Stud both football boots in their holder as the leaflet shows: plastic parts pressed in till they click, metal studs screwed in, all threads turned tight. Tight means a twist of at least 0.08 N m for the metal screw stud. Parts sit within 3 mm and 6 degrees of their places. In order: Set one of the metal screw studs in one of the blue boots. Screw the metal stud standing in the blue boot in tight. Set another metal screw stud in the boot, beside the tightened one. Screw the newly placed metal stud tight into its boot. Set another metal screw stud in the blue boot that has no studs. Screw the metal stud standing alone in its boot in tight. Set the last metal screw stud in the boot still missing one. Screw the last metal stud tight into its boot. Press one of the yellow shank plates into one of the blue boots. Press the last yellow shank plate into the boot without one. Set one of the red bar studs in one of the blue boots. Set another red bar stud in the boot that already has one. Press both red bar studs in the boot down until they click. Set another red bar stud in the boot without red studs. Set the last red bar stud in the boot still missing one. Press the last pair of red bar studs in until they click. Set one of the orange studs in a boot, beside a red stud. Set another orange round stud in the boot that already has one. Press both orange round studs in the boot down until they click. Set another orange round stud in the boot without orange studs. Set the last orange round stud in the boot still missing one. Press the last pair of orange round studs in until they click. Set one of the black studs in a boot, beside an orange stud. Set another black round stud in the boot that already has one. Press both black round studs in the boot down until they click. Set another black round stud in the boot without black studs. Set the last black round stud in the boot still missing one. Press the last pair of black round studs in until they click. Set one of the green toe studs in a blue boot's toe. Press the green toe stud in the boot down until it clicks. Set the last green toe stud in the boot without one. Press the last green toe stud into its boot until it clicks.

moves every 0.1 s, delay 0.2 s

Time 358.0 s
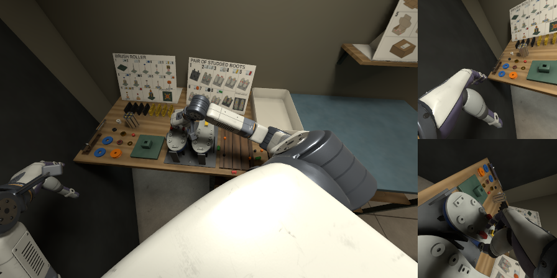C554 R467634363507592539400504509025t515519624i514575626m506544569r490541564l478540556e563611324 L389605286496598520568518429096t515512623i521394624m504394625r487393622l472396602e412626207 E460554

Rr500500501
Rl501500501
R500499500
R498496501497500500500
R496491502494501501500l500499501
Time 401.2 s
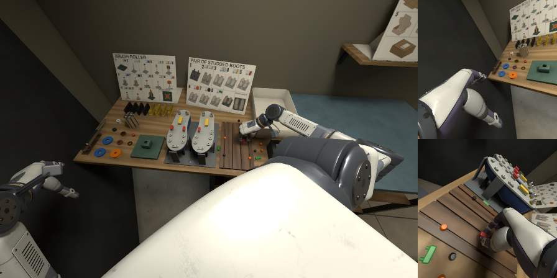C554 R548658359500600500400500502002t515534624i516556625m507546562r490543556l478542551e611589294 L389605286496598520568518429096t515512623i521394624m504394625r487393622l472396602e412626207 E460554

R502501501500487500500
R503501500500487500500
R502501500500487500500e497494513
R502501499500487500500
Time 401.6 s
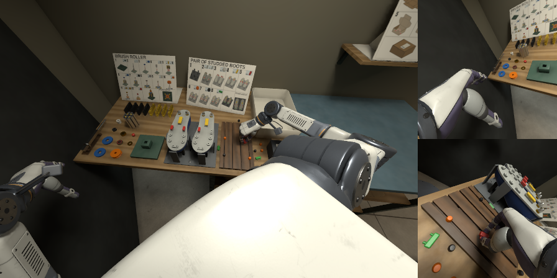C554 R548658359500600500401500483002t515534624i516556625m507546562r490543556l478542551e609589298 L389605286496598520568518429096t515512623i521394624m504394625r487393622l472396602e412626207 E460554

R501503500500488500500
R501504500499489500500
R501506500500492500500
R501510500500496500500
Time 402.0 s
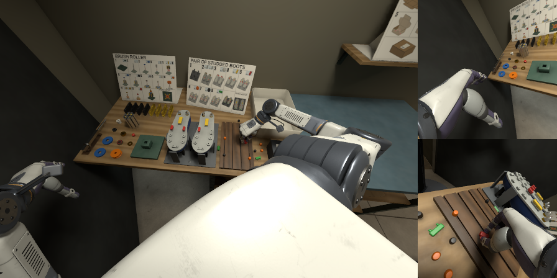C554 R549659358500600500406500466002t515534624i516556625m507546562r490543556l478542551e608587303 L389605286496598520568518429096t515512623i521394624m504394625r487393622l472396602e412626206 E460554

R500510499
R500506500
hold
hold
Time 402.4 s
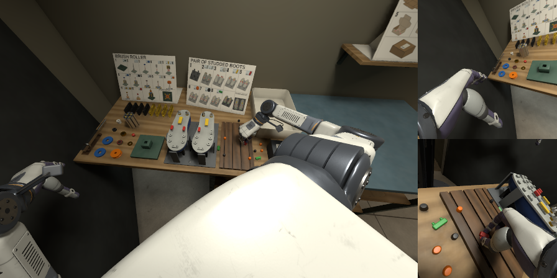C554 R549662358499600500409499459002t515534624i516556625m507546562r490543556l478542551e606589305 L389605286496598520568518429096t515512623i521394624m504394625r487393622l472396602e412626206 E460554

hold
Rt500507498i501493498
Rt501500500i500499500
Rt500498500i500502500
Rt500496500i499504500
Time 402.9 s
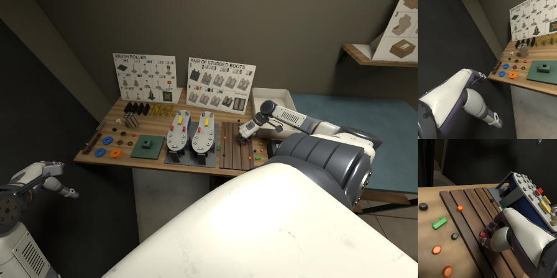C554 R549663359500600500409499459003t515534624i516557625m507546562r490543556l478542551e606589305 L389605286496598520568518429096t515512623i521394624m504394625r487393622l472396602e412626206 E460554

Rt500490500i499512500m500500502r500499502l500499501
Rt500486500i499514500m500498506r500498506l501497503
Rt501491500m500499504r500498506l501498506
Rt500497500i500504500m500499506r500497504l501499503
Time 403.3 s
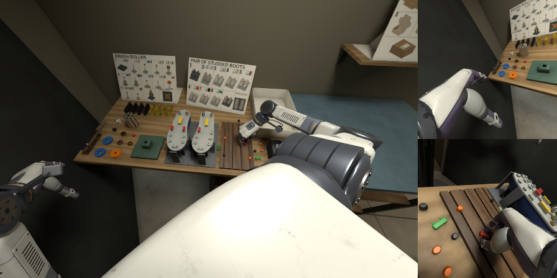C554 R549663358500600500409499459018t515524624i515568626m507545565r490542558l478541552e606589305 L389605286496598520568518429096t515512623i521394624m504394625r487393622l472396602e412626206 E460554

Rt500501500m500500506r500500504l500500502
Rr500501503l500500502
Rt500501500m499500503r500501503
Rr500500502
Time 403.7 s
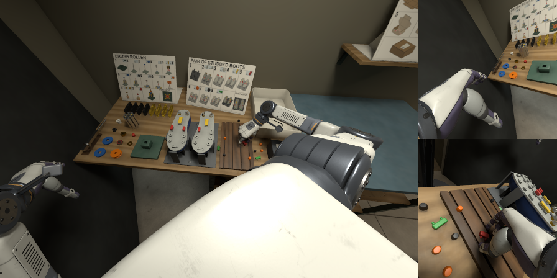C554 R549663358500600500409499459022t515520624i515572626m507544572r490540563l478540556e606589305 L389605286496598520568518429096t515512623i521394624m504394625r487393622l472396602e412626206 E460554

R500497500m500500501l500500502
R500493500500501500500m500500501
R500491500501504500500
R500493500502507501500
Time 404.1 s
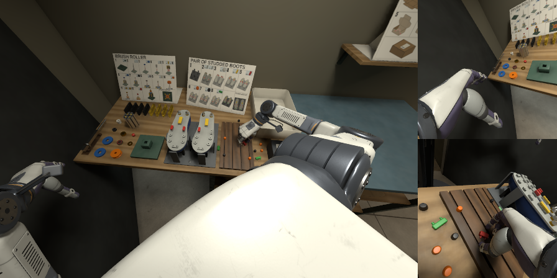C554 R549662358500600499408499460022t515521624i515572626m506544574r490540566l478540559e606588305 L389605286496598520568518429096t515512623i521394624m504394625r487393622l472396602e412626206 E460554

R500495499503510501500l501499501
R500496499504512501500
R500497499504513501500
R500498499504513501500
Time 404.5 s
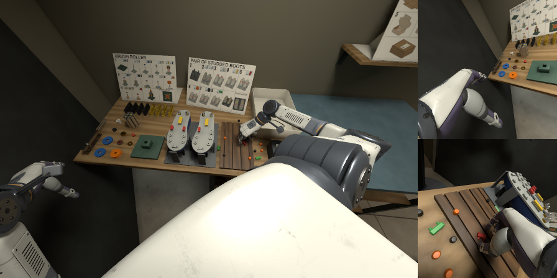C554 R549659358499600503405500469022t515521624i515572626m506543574r490540566l479539560e608588301 L389605286496598520568518429096t515512623i521394624m504394625r487393622l472396602e412626206 E460554

R499497499504513501500
R499497499504514500500e506500482
R499497499504515500500
R499497499504515500500
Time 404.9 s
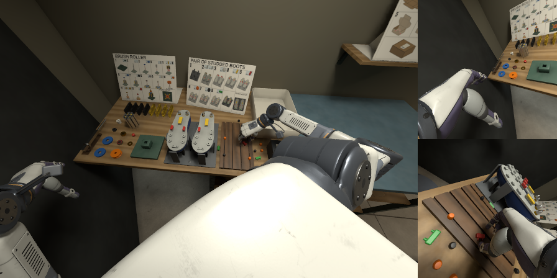C554 R549658358499600508401500487022t515521624i515572626m506543574r490540566l479539560e610589294 L389605286496598520568518429096t515512623i521394624m504394625r487393622l472396602e412626206 E460554

R500498499505516500500
R499498499505516500500
R499498499505517500500
R499497499505518499500
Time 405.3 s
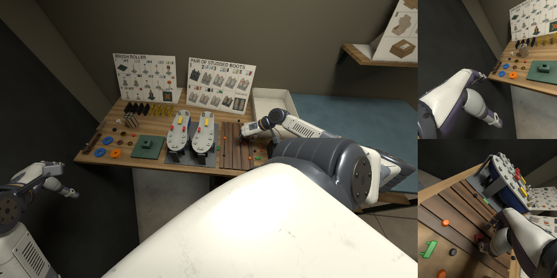C554 R549657358502599514400500508022t515521624i515572626m506543574r490540566l479539560e612590286 L389605286496598520568518429096t515512623i521394624m504394625r487393622l472396602e412626206 E460554

R499497499506519498500
R499497499506519498500
R498497499506520498500
R498497500506520498500
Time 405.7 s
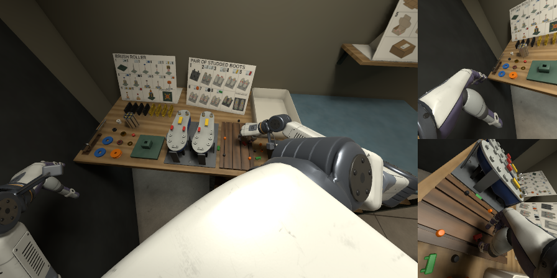C554 R549656358507598520405501532022t515521624i515572626m506543574r490540566l479539560e613591278 L389605286496598520568518429096t515512623i521394624m504394625r487393622l472396602e412626206 E460554

R498497500506521497500
R498497500505522497500
R498498499505522496500
R498498500505522495500
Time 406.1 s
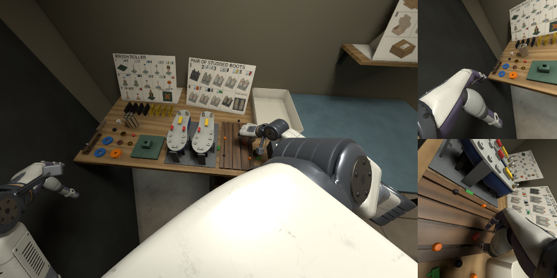C554 R549655358516596524418500557022t515521624i515572626m506543574r490540566l479539560e608599269 L389605286496598520568518429096t515512623i521394624m504394625r487393622l472396602e412626206 E460554

R498498500505523494500
R497498501505524494500
R498500501504523494500
R498501501503520495500
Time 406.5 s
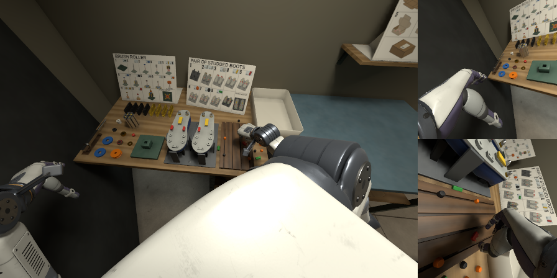C554 R548654358529593523439500579022t515521624i515572626m506543574r490540566l479539560e596613261 L389605286496598520568518429096t515512623i521394624m504394625r487393622l472396602e412626206 E460554

R499501500502514496500
R500501500
hold
hold
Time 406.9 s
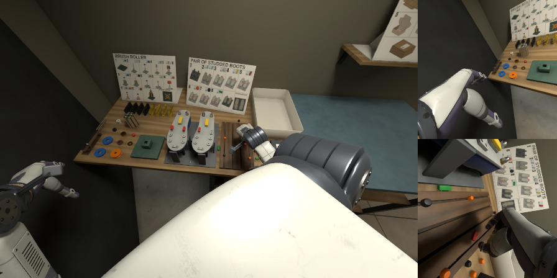C554 R548654358539590518459500591022t515521624i515572626m506543574r490540566l479539560e581624258 L389605286496598520568518429096t515512623i521394624m504394625r487393622l472396602e412626206 E460554

R500500500
R500500500500500499500
R499501499502498495500
R499503498505496490500
